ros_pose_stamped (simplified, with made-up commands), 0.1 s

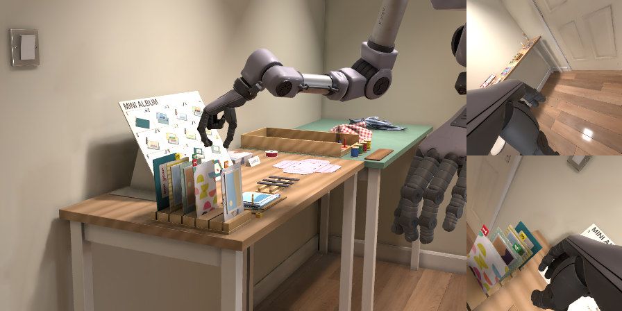R 428 -455 181, 3 -6 -100, 81 -59 6, 29, tips 15 24 125, 23 71 126, 5 66 126, -11 40 66, -27 38 59. L 592 425 239, 0 0 -100, -100 0 0, 96, tips 15 12 123, 26 -105 124, 5 -106 125, -16 -106 122, -40 -102 103. Base. Camera 1124 891 439, -47 -86 -19, -88 48 1
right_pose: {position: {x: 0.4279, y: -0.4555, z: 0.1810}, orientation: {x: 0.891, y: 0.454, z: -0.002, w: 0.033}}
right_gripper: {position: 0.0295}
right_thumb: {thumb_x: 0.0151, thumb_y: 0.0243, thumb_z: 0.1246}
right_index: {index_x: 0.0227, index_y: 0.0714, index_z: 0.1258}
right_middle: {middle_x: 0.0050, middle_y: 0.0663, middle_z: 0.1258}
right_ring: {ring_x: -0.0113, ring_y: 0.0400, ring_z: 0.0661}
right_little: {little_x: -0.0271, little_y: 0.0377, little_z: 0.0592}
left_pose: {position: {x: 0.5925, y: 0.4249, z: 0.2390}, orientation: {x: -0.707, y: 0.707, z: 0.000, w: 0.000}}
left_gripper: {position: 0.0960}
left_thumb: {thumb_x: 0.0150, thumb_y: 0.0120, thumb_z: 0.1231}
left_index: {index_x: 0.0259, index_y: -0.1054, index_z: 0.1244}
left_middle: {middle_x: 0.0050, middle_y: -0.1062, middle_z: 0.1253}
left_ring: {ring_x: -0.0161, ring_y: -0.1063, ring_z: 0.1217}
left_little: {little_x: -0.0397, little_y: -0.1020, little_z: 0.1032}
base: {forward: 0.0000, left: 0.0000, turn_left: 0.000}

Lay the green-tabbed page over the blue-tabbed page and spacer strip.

right_pose: {position: {x: 0.4651, y: -0.4411, z: 0.1990}, orientation: {x: 0.925, y: 0.378, z: 0.011, w: 0.044}}
right_gripper: {position: 0.0147}
right_thumb: {thumb_x: 0.0151, thumb_y: 0.0318, thumb_z: 0.1246}
right_index: {index_x: 0.0216, index_y: 0.0623, index_z: 0.1258}
right_middle: {middle_x: 0.0050, middle_y: 0.0611, middle_z: 0.1258}
right_ring: {ring_x: -0.0113, ring_y: 0.0400, ring_z: 0.0660}
right_little: {little_x: -0.0274, little_y: 0.0377, little_z: 0.0589}
left_pose: {position: {x: 0.5927, y: 0.4249, z: 0.2391}, orientation: {x: -0.707, y: 0.707, z: 0.000, w: 0.000}}
base: {forward: 0.0000, left: -0.0003, turn_left: 0.000}
